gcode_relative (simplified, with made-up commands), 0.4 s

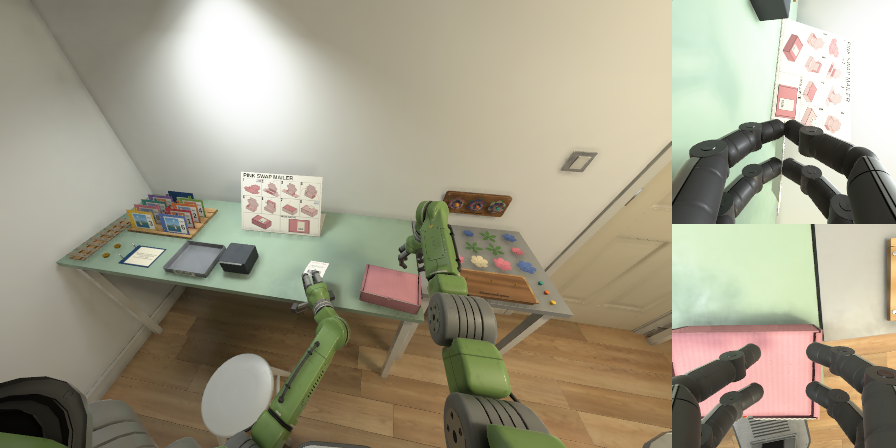R 667 -244 154, 10 -2 -99, -21 -98 0, 36, tips 19 -26 147, 18 26 147, -18 26 147, -18 -26 147. L 598 133 133, 88 42 -25, 24 6 97, 0, tips 18 6 146, 18 -7 146, -18 -8 147, -18 5 147. Base. Camera 118 5 809, 75 5 -66, 6 -100 0

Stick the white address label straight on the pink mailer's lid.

T1 G91 G1 X-0.2 Y9.8 Z-6.0 A0.0 B0.3 C0.0 S35.9
T2 G91 G1 X-5.1 Y-105.2 Z4.0 A0.5 B1.4 C-1.2 S0.0
